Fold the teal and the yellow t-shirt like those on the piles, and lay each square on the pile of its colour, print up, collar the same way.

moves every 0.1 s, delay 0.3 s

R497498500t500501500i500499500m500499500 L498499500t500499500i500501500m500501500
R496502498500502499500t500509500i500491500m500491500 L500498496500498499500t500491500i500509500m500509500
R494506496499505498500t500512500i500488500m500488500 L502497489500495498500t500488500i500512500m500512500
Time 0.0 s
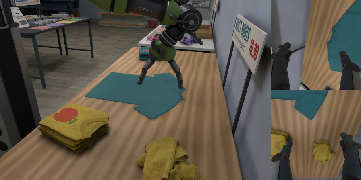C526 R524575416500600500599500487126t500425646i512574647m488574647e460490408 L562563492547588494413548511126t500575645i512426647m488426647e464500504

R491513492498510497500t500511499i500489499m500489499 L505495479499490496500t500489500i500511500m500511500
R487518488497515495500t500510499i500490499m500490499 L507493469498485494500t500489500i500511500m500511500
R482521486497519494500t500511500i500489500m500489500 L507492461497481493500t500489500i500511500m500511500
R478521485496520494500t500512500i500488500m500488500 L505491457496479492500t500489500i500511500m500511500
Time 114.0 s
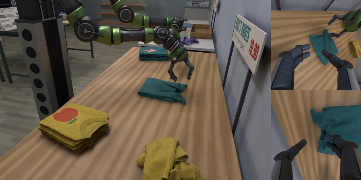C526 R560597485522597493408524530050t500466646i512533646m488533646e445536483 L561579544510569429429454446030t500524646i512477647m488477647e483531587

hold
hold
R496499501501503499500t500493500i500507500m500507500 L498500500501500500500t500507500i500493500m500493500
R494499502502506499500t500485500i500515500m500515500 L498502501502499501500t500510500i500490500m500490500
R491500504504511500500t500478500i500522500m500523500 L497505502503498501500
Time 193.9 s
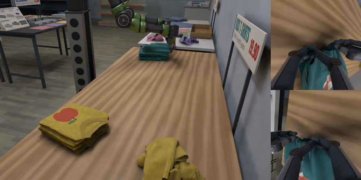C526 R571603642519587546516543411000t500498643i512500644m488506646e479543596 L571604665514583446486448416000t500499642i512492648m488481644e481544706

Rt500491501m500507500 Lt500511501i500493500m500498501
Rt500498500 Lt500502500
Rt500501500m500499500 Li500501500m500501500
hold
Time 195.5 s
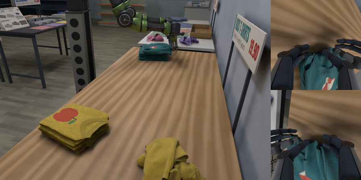C526 R574599641520587544516542411035t500473646i512525646m488525646e480542596 L575601665514584448485450415035t500527645i512474646m488475647e485543706

R490480486495501498500 L495476506508503495500
R489481485496501498500 L491478506507502495500
R486482485496501498500 L488480507506502496500
R485483485496501497500 L485481507506502496500
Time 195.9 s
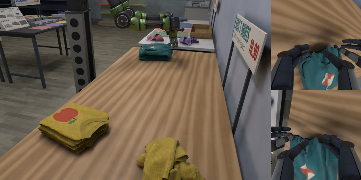C526 R572592637523589539516536408035t500473646i512525646m488525646e476545595 L575593667518588455479459411035t500527645i512474646m488475647e481544705

R484484485 L484482507505502496500
R487487487497501498500 L485485506505502496500
R489490490 L488489505
L493493503502501498500
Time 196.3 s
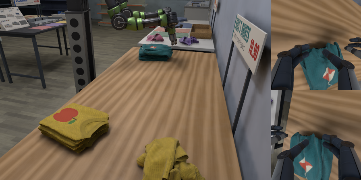C526 R568586632525590535516531406035t500473646i512525646m488525646e470547594 L571586670521590461476467409035t500527645i512474646m488475647e476547705

hold
hold
hold
hold
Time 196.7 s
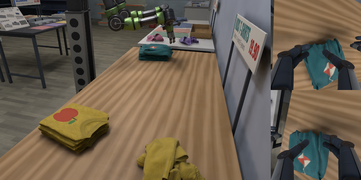C526 R566583628527591533515529406035t500473646i512525646m488525646e467548594 L568583671524590464473471408035t500527645i512474646m488475647e473548705

L498500500
R499500500e500494500 Le501493500
Re500488500 Le501487500
Re499482500 Le501481500
Re499478500 Le501478500
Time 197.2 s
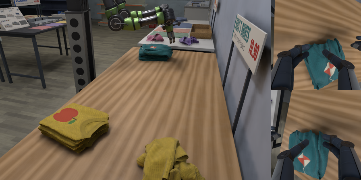C526 R565583628527591533515529406035t500473646i512525646m488525646e467548594 L568583671524590465473471408035t500527645i512474646m488475647e473547705

Re499477500 Le501476500
Re500477500 Le501476500
Re500479500 L499499500e502478500
R499499500e501483500 Le502482500
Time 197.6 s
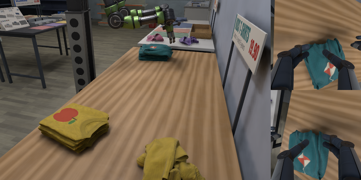C526 R566583628527591533515529406035t500473646i512525646m488525646e467541594 L568583671524590464473471408035t500527645i512474646m488475647e473541705

R499498500e501488500 L499498500
hold
hold
hold
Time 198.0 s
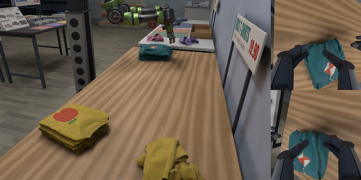C526 R565583628527591533515529406035t500473646i512525646m488525646e467535594 L568583671524590464473471408035t500527645i512474646m488475647e473535705

R499500501498496499500 L498500500501502500500
R499502502497492498500 L498502500501504500500
R500503504496487497500 L497503500502508500500
R500505506495483496500 L496505500502511500500
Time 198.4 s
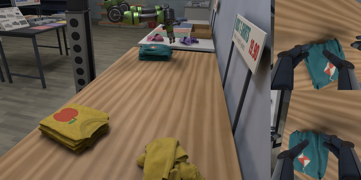C526 R565583628527591532516529406035t500473646i512525646m488525646e467535594 L568583671524590465473471408035t500527645i512474646m488475647e473535705

R501505507495480496500 L495505500503513499500
R501506507495478496500 L495506501502514499500
R501506507495478496500 L495506501502514498500
R501505507495478496500 L495506501502514498500
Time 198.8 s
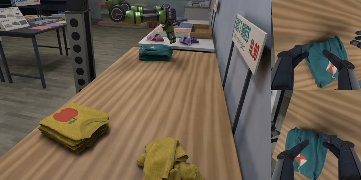C526 R566585630525591532533523408035t500473646i512525646m488525646e471533595 L567585671520591464463473411035t500527645i512474646m488475647e475534705

R501505507495478496500 L495506501502514498500
R501505508495478497500 L495506501502514499500
R501506507496478497500 L495506500502514499500
R501506507496478496500 L495506501502514499500
